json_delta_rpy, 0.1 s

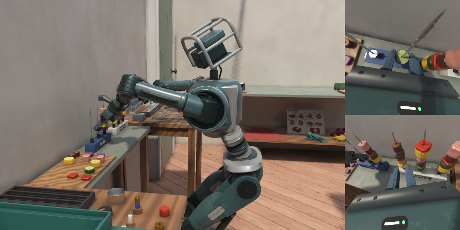R 528 -281 950, 79 35 -50, 41 -91 -1, 16. L 610 -12 883, 69 0 -73, 0 -100 1, 36. Base. Camera -26 1418 1264, 17 -96 -21, -99 -17 0

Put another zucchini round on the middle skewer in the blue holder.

{"left": {"position": {"x": 0.2, "y": 0.2, "z": -3.2}, "grip": 0.32}}
